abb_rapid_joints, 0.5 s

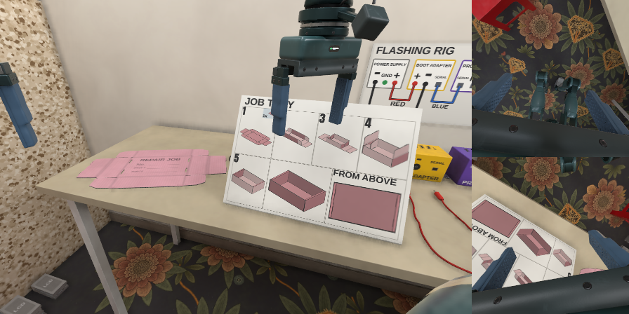R joints -11 135 35 98 136 -99 30, 372 -305 281, 0 0 -100, 0 100 0, 110. L joints 122 26 -84 74 -66 115 -124, 459 133 291, 0 0 -100, 0 -100 0, 110. Torso joints 255. Base. Head -27 27. Camera 111 -41 393, 80 -40 -45, -45 -89 0
T_ROB_R: MoveAbsJ [-11.2,134.8,35.3,97.6,136.5,-98.6,30.2], vmax, fine, tool0;
T_ROB_R: g_MoveTo 110.0;
T_ROB_L: MoveAbsJ [121.8,25.6,-84.4,74.4,-65.5,115.2,-124.2], vmax, fine, tool0;
T_ROB_L: g_MoveTo 110.0;
Set_torso [255.0];
Set_base [0.0,0.0,0.0];
Set_head [-26.6,26.8];

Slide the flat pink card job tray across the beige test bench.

T_ROB_R: MoveAbsJ [-11.3,134.9,35.3,97.5,136.5,-98.6,30.2], vmax, fine, tool0;
T_ROB_L: MoveAbsJ [121.8,25.6,-84.4,74.4,-65.6,115.2,-124.2], vmax, fine, tool0;
Set_base [76.3,69.3,-9.9];
